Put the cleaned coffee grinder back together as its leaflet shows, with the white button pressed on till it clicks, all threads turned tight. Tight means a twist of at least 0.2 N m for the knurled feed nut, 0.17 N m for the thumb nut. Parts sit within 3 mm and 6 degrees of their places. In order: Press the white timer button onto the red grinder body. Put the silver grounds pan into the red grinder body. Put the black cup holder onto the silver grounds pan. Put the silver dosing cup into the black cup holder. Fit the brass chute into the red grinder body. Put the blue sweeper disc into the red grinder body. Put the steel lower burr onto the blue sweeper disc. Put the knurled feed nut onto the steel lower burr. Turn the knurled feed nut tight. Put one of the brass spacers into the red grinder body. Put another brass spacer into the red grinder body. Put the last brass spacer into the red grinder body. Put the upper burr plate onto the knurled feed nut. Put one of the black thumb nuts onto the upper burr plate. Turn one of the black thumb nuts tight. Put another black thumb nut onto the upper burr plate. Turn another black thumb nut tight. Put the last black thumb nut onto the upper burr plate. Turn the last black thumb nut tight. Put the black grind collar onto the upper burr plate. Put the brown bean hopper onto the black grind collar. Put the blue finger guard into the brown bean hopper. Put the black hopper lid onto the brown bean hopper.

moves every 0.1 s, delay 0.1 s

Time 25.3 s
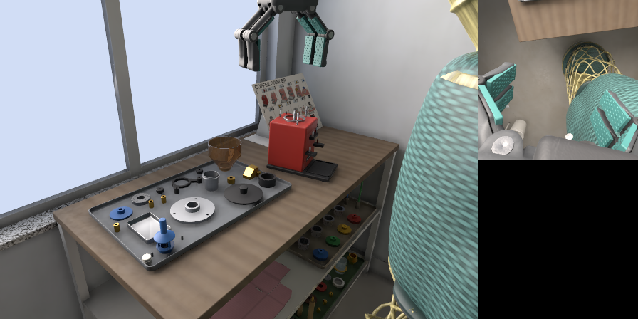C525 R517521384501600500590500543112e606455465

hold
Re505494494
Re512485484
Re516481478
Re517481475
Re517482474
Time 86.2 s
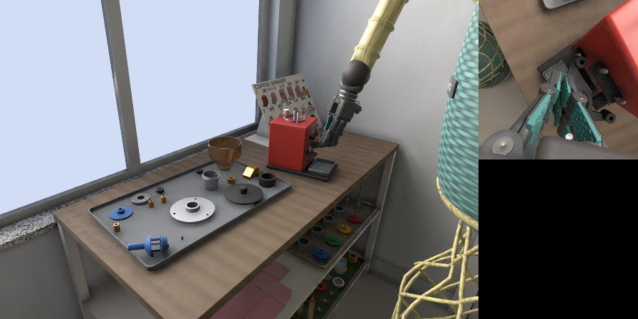C525 R578601511473596494482501598004e645438533

R500498497
hold
R500499500
R501497502
R502496501500498503500
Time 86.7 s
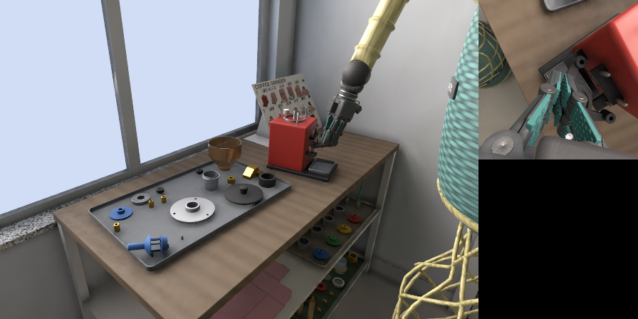C525 R578601510473596495482501598004e646439534

R501497498501496506500
R500499497502494509500
R500501498502494510500e540523505
R499502499502495507500
R499501499
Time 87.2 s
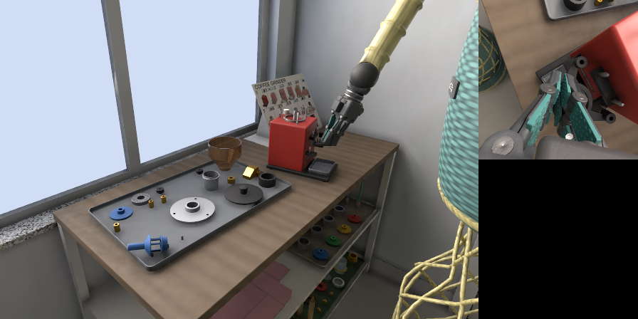C525 R579600510461592494474495596004e661445535

hold
hold
hold
hold
hold
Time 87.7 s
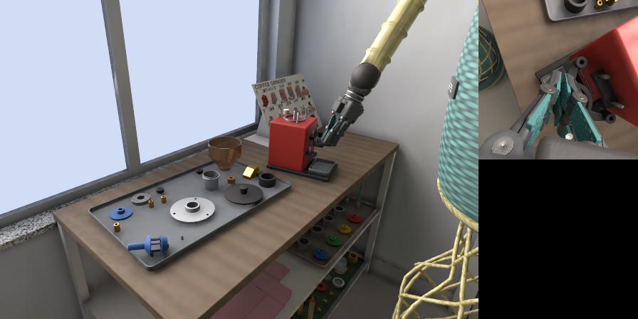C525 R578600510461592494472494596004e663447535

R498501501
R496500502500500501500e495500500
R496500502
R497501502
R498502501
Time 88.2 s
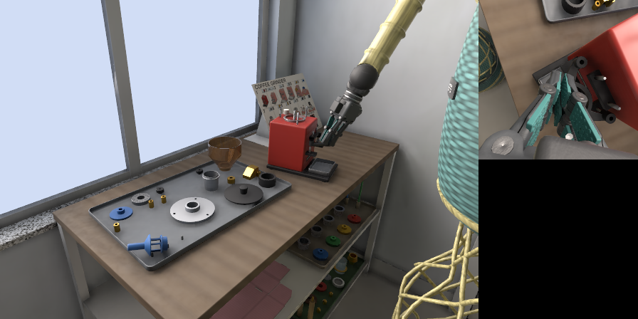C525 R577601511460591494472494596004e662447535

R499502500
R500502500
R500502499
R500502499
R500502500
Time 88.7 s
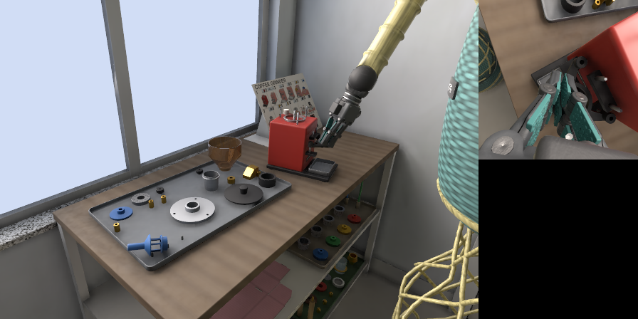C525 R577602511460591494472494596004e661448536

R500502500
R500502499
R500502499
R500502499
R500503499
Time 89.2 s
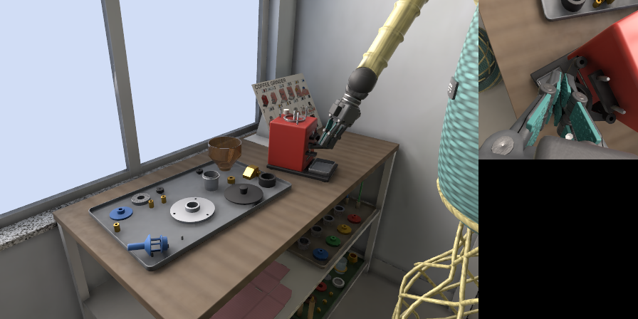C525 R577604511460591494472494596004e662450537

R500504499
R500505499
R500505499
R500504499
R500504499
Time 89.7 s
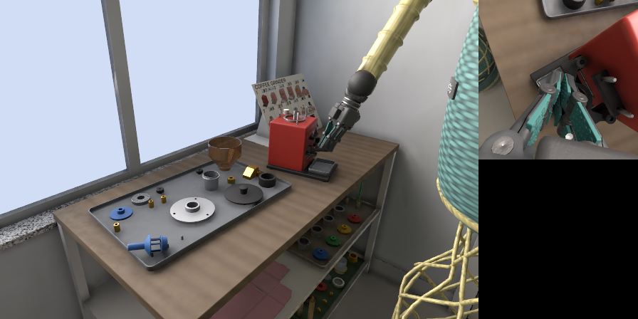C525 R577606511460591494473494596004e662453538

R500505499
R500504500
R500499499
hold
hold
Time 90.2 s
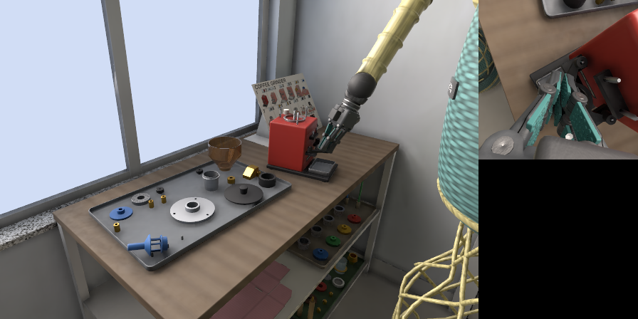C525 R577607511460591494473494596004e663455539

hold
hold
hold
R500499499500500500512
hold
R500500500
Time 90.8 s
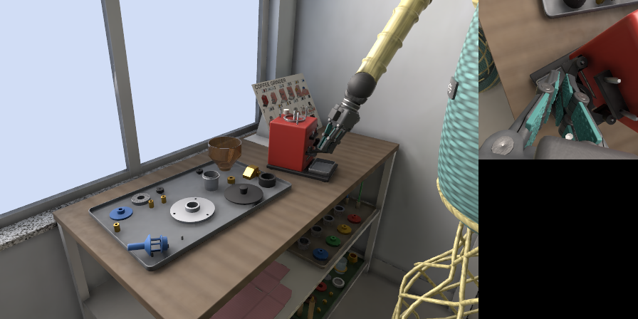C525 R577607511460591494473494596017e662455539

R500500500
R500499500
R500489500
R500477499
R498463498
R495453497
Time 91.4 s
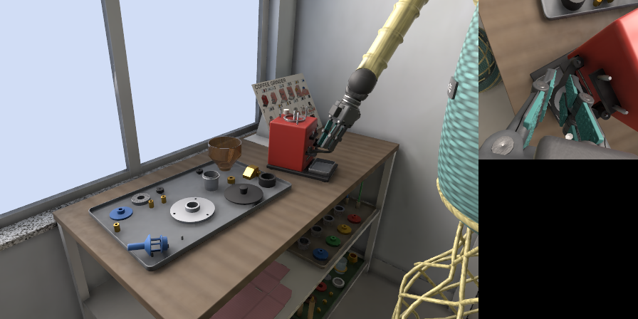C525 R577603512460591494473494596018e661449536

R488449496500501499500
R481451494500503498505
R475457494500505497500
R473463494500506497500e456453463
R469471493500507496509e451462464
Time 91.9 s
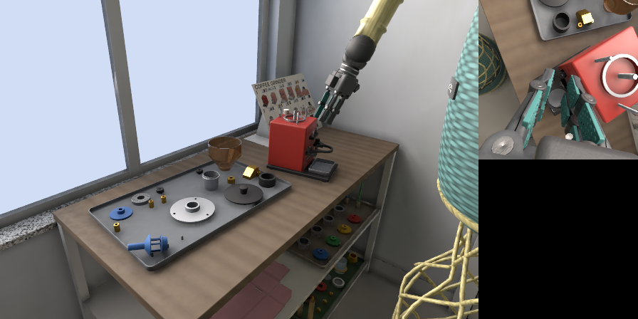C525 R569577509462592496477494597023e644416518

R464480492500508496500e442470465
R460487490500508496510e435476464
R462494490500508496500e437484466
R466498492500508496500e439490466
R468501493500508496509e436493460
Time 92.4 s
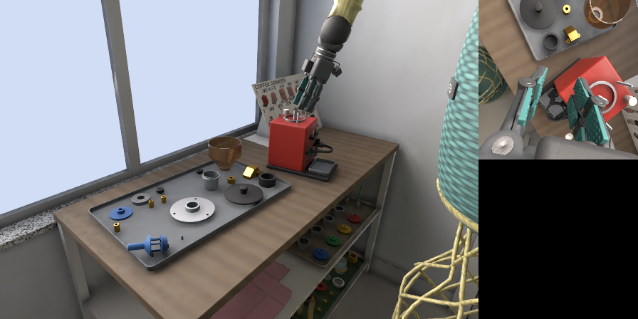C525 R549567504469595502491495600042e612400498

R465506492500508496500e430499455
R461511490499509496508e426506450
R457515490499510495500e427514449
R456520490499510495508e431523451
R457524490499510495500e437529455
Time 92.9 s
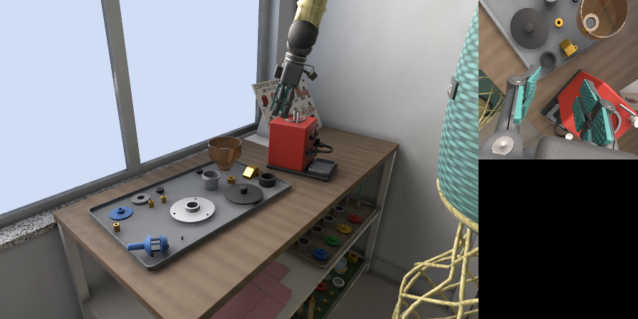C525 R529572500479598505508497600060e571402471

R459525490499510496500e442533455
R458525490499510496500e444538450
R457526490498510496500e447543446
R457527489498510496500e456544456
R457527489498510496500e468540475
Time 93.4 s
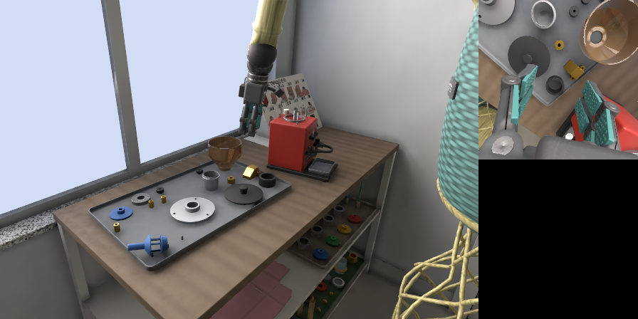C525 R505587494489599505527498596068e537422442

R458528491498510496500e476537490
R459530491498510496500e480536499
R461532491498509496500e482536507
R463535492498508497500e485536514
R472535494499506499500e489532519
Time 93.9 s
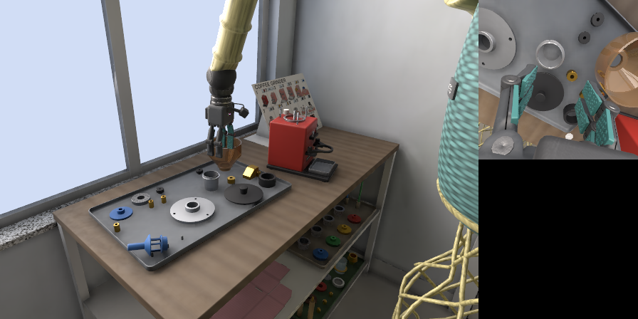C525 R482603488499600501544499590068e523444435

R484530497e494524520
R493518499e498513517
R499507499500500501500
hold
hold
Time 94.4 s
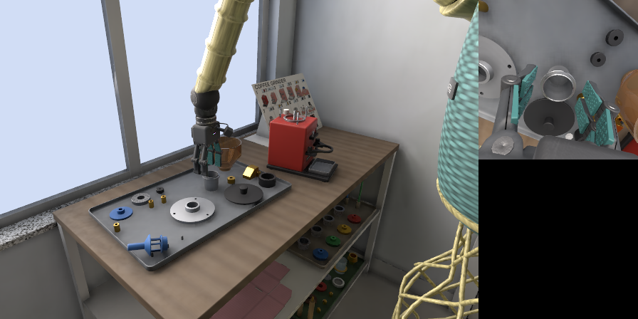C525 R473616486500600500549500587068e519456442

hold
R500500501
hold
R500500501
hold
hold
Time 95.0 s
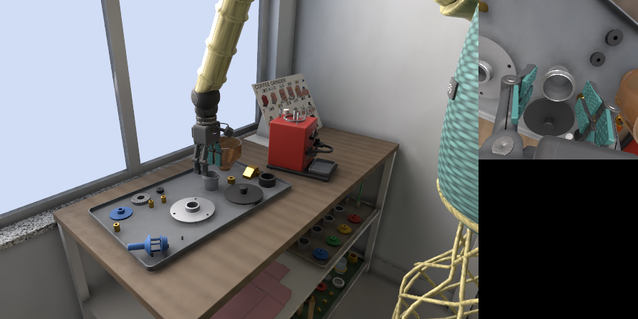C525 R474616486500600500549500587068e519456443

hold
R501500500
R502501499
R503503499
R504503499
R504503499
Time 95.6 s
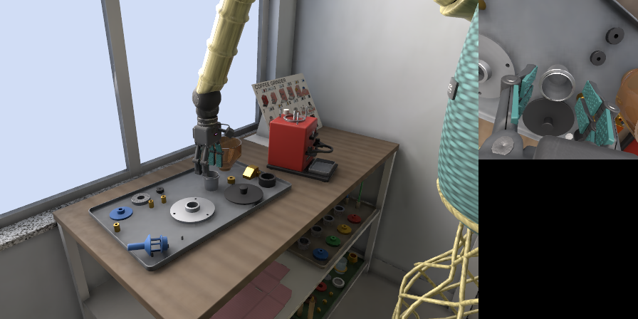C525 R475617486500600500549500587068e519456443

R503503499
R503504499
R502505499
R501505499
R500505499
